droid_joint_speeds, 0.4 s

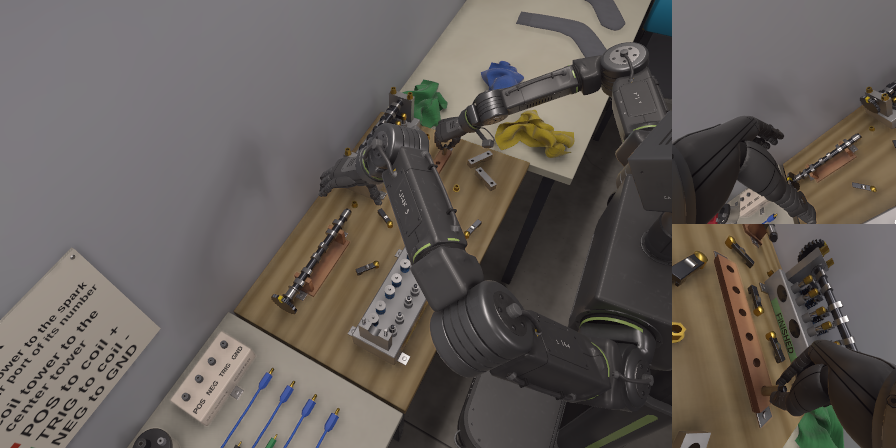R joints 98 76 -117 107 61 -37 16, 527 -373 46, 11 -23 -97, 90 44 0, 1, tips 12 28 104, 13 48 106, 5 37 58, -8 34 52, -18 33 47. L joints 140 24 -119 87 104 -68 57, 565 85 374, 0 0 -100, -100 0 0, 81, tips 13 10 103, 18 -89 104, 3 -90 105, -11 -90 102, -24 -88 86. Torso joints 697. Base. Camera 275 560 1108, 33 -45 -83, -88 -46 -10

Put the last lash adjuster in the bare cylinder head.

[0.23, 0.04, 0.20, 0.28, 0.15, -0.45, 0.04, 1.00, 0.000, 0.000, 0.000, 0.000, 0.000, 0.000, 0.000, 0.000, -0.006, 0.000, 0.000, -0.006, -0.001, 0.000, -0.004, 0.00, 0.00, 0.00, 0.00, 0.00, 0.00, 0.00, 0.00, 0.000, 0.000, 0.000, 0.000, 0.000, 0.000, 0.000, 0.000, 0.000, 0.000, 0.000, 0.000, 0.000, 0.000, 0.000, 0.000, 0.000, 0.000, 0.000]
